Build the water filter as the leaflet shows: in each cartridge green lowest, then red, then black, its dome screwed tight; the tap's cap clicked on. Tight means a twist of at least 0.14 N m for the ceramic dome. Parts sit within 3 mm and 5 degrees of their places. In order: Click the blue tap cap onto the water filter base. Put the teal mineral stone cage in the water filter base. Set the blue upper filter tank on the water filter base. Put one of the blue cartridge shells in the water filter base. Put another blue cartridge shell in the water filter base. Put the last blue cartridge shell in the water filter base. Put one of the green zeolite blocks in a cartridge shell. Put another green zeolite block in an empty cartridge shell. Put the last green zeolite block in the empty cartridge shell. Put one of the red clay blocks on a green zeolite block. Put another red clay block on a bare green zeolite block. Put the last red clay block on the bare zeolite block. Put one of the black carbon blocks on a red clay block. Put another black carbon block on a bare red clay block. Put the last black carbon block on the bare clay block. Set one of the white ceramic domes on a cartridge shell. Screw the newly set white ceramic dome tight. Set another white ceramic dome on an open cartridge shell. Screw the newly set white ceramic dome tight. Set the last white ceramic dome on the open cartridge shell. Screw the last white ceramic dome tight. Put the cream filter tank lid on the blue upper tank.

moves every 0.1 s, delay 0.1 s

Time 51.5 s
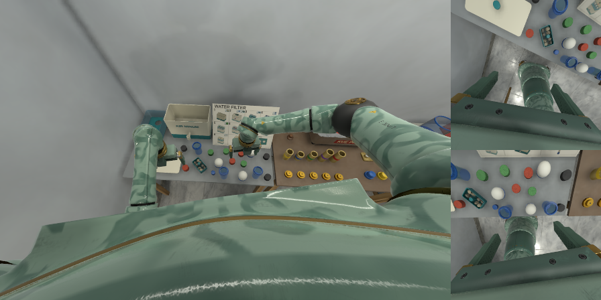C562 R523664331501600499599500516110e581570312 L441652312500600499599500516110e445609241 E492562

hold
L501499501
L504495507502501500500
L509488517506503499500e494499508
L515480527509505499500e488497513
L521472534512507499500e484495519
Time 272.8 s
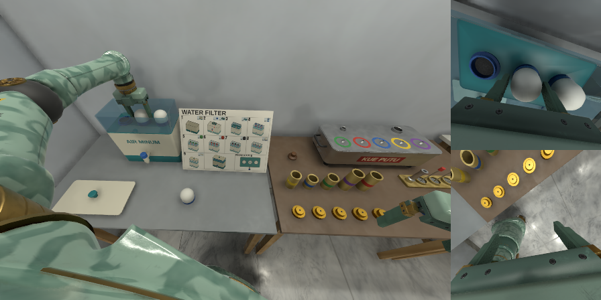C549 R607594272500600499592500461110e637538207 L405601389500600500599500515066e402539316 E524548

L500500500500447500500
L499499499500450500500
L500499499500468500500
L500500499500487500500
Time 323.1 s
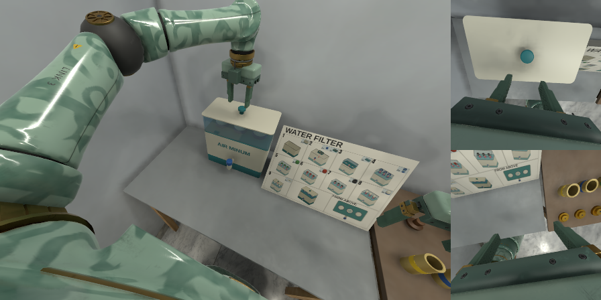C549 R607594272500600499592500461110e636538207 L510569367500600501583501445056e448516328 E524548

L482495461
L486496470
L491498482
L496500492
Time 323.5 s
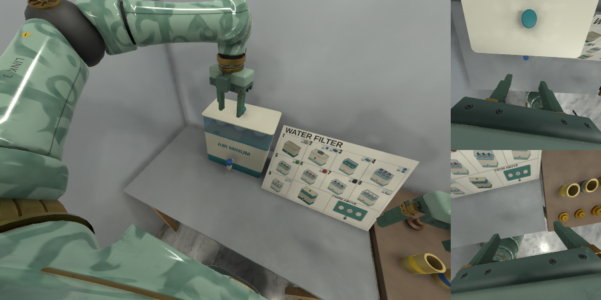C549 R607594272500600499592500461110e637538207 L503567351500600501583501445056e435512326 E524548

hold
hold
hold
hold
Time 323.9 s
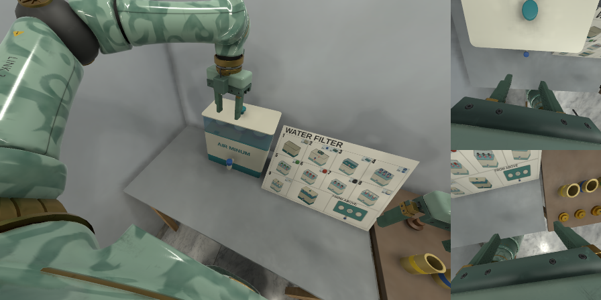C549 R607594272500600499592500461110e636538207 L502567349500600500583500445056e434512326 E524548

hold
hold
hold
hold
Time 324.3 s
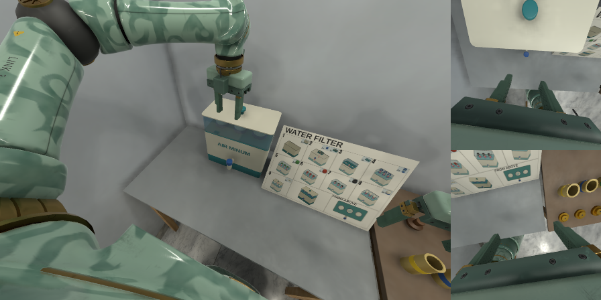C549 R607594272500600499592500461110e636538207 L502567349500600500583500445056e434512326 E524548

hold
hold
hold
hold
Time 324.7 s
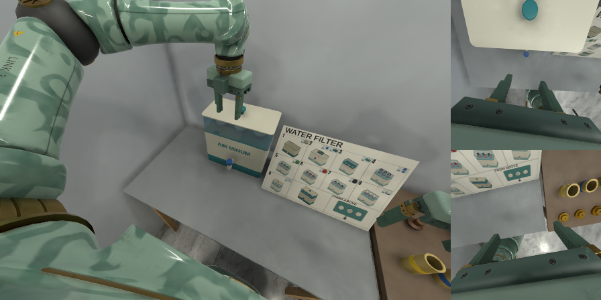C549 R607594272500600499592500461110e636538207 L502567349500600500583500445056e434512326 E524548

done
